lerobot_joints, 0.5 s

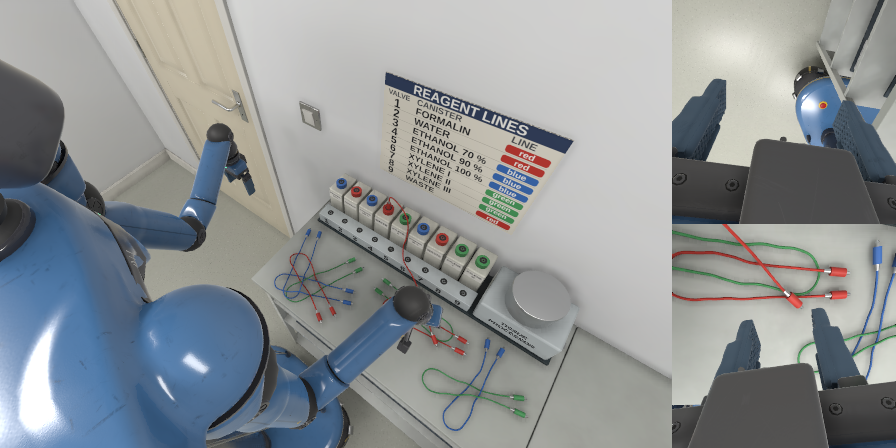R joints 17 -2 117 -2 -94 -37, 470 -342 158, 33 -14 -93, 29 -93 24, 47. L joints 27 20 91 0 -111 -27, 500 427 162, 0 0 -100, 0 -100 0, 94. Torso joints 786. Base. Camera 109 -391 1065, 41 39 -82, 62 -78 -6
{"right_j1.pos": 17.0, "right_j2.pos": -1.7, "right_j3.pos": 116.7, "right_j4.pos": -1.9, "right_j5.pos": -93.9, "right_j6.pos": -36.5, "right_grip.pos": 50, "left_j1.pos": 26.8, "left_j2.pos": 20.4, "left_j3.pos": 91.1, "left_j4.pos": 0.0, "left_j5.pos": -111.5, "left_j6.pos": -26.8, "left_grip.pos": 100, "t1.pos": 786.2, "forward.pos": 0.0, "left.pos": 0.0, "turn_left.pos": 0.0}

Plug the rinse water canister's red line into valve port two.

{"right_j1.pos": 9.9, "right_j2.pos": 13.6, "right_j3.pos": 85.4, "right_j4.pos": -21.0, "right_j5.pos": -105.4, "right_j6.pos": -58.3, "right_grip.pos": 54, "left_j1.pos": 26.7, "left_j2.pos": 20.4, "left_j3.pos": 91.1, "left_j4.pos": 0.0, "left_j5.pos": -111.5, "left_j6.pos": -26.7, "left_grip.pos": 100, "t1.pos": 786.2, "forward.pos": 0.0, "left.pos": -0.2, "turn_left.pos": 0.0}
